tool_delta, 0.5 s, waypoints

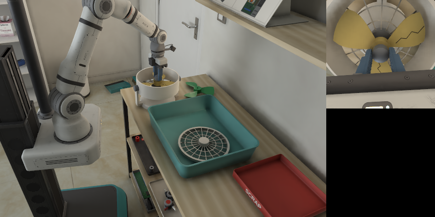R -18 703 1282, 0 100 0, 54 0 -84, 33. Base. Camera 866, 1 58 82, 100 -2 0

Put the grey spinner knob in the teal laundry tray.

R500501498500500513515 B500500500
